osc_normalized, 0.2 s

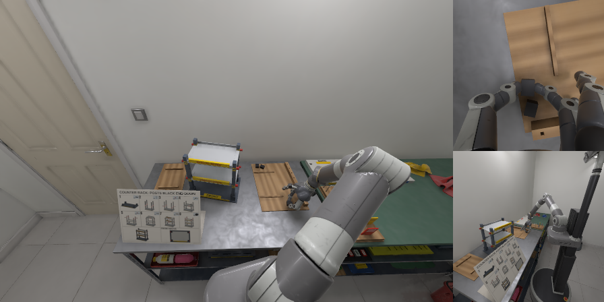R 458 -371 50, 12 28 -95, 92 -39 0, 21, tips 0 -25 176, 30 97 176, 0 20 177, -30 102 174. Base. Camera 23 137 905, 75 -17 -64, -22 -97 0

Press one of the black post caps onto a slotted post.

[0.053, 0.070, 0.147, -0.006, 0.026, -0.131, 0.92, 0.000, 0.000, 0.000, 0.000, 0.000, 0.000, 0.000, 0.000, 0.000, 0.000, 0.000, 0.000, 0.000, 0.000, 0.000]
